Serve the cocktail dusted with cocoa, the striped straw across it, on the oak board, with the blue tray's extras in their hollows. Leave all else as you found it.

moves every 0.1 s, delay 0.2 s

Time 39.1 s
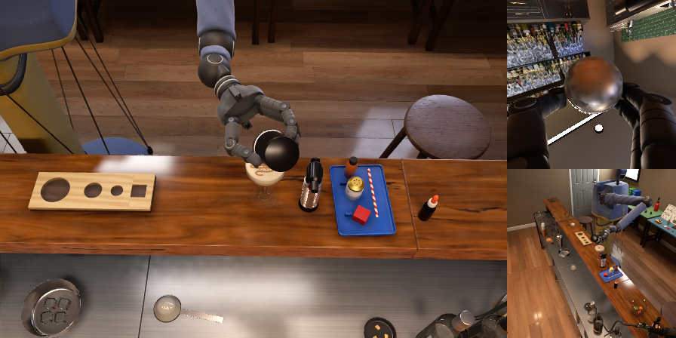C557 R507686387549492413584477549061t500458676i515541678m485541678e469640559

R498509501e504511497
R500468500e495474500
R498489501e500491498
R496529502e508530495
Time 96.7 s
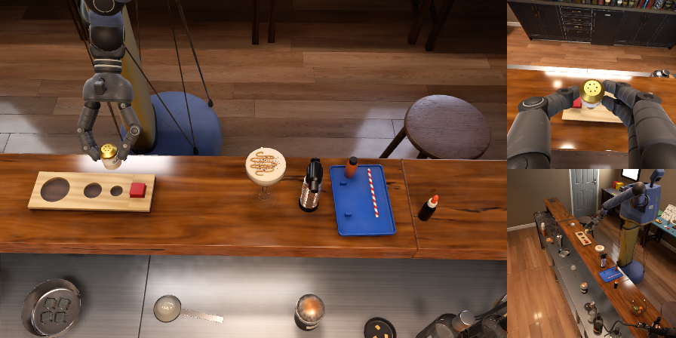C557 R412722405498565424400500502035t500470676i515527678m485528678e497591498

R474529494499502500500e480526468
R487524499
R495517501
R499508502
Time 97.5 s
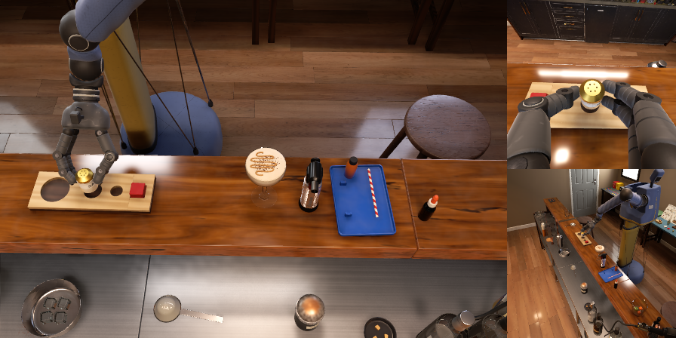C557 R397739401496565424400500505035t500470676i515527678m485528678e483605476

R498499501
R498500501
hold
hold
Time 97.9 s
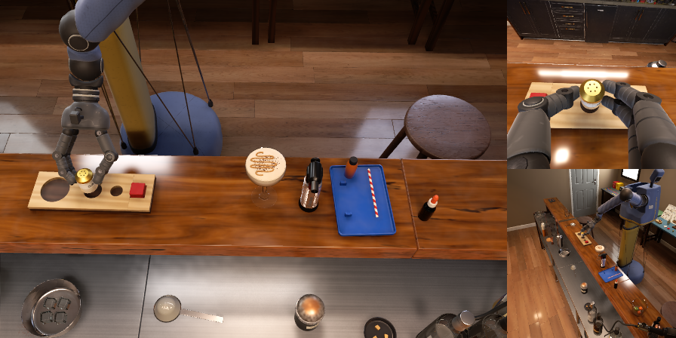C557 R397739401496565424400500505035t500470676i515527678m485528678e483605476

hold
hold
hold
hold
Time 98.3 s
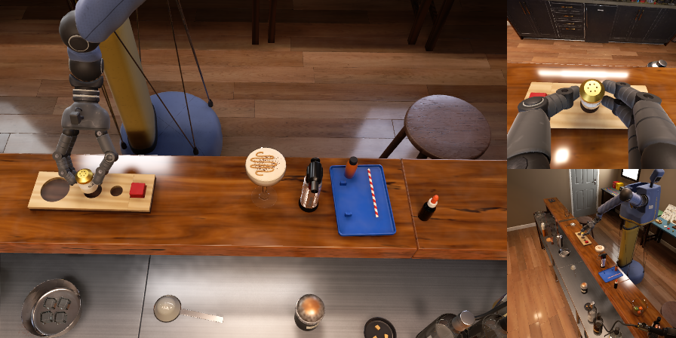C557 R397739401496565424400500505035t500470676i515527678m485528678e483605476

R498500501
R499502502501499500500
R499504502
R499504502
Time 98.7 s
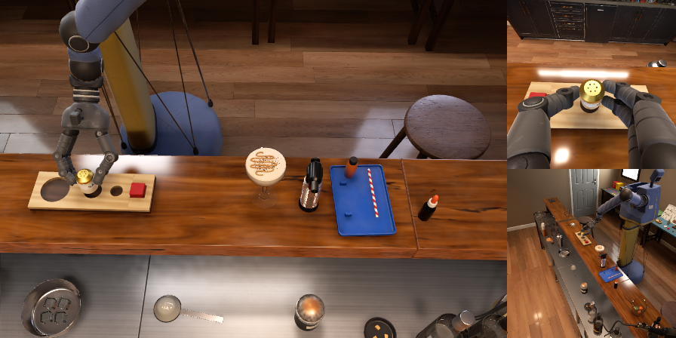C557 R397740401496565424400500505035t500470676i515527678m485528678e483606476

R499504502
R499504503
R499503502
R498502502
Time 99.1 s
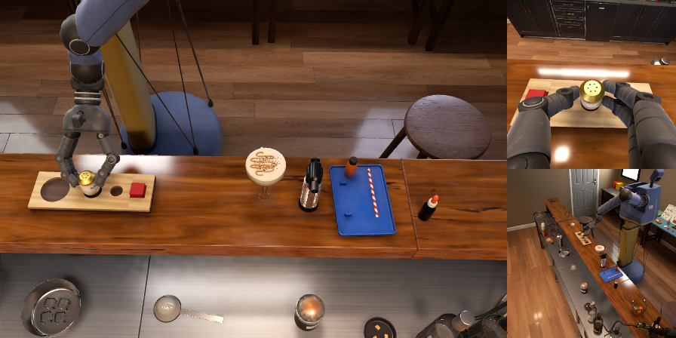C557 R397742401496566425400500505035t500470676i515527678m485528678e482607475

R498502502
R498503501
R498503501
R498503501
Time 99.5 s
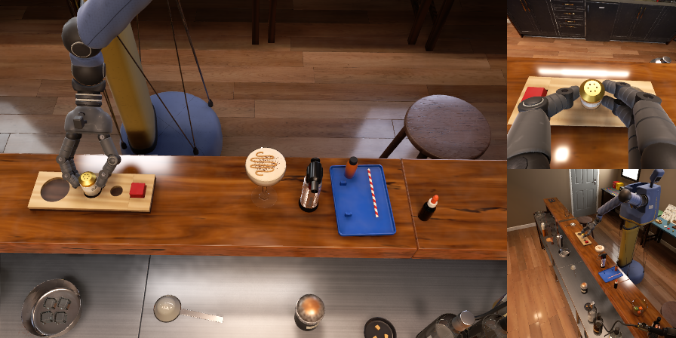C557 R397744402496566425400500505035t500470676i515527678m485528678e482608474

R498502501
R499502501
R499501502
hold
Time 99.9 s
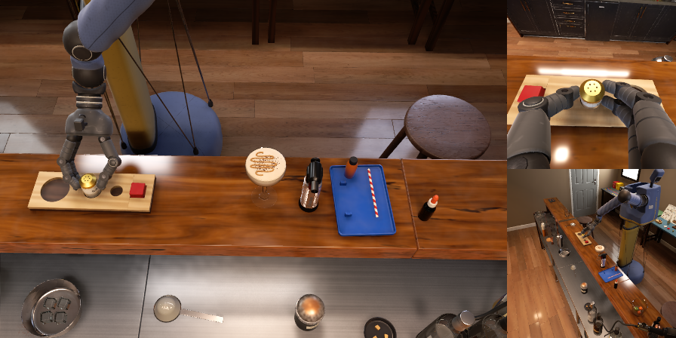C557 R397746401496566425400500505035t500470676i515527678m485528678e481609473

R498499501
hold
hold
Rt500507499i500495499m500495499
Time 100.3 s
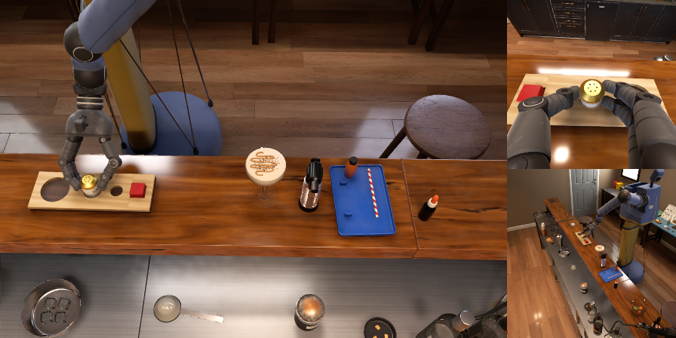C557 R397747402496566425400500505035t500470676i515527678m485528678e481609473

Rt500501500i500499500m500499500
Rt500499500i500501500m500501500
Rt500498500i500503500m500503500
Rt500497500i500504500m500504500
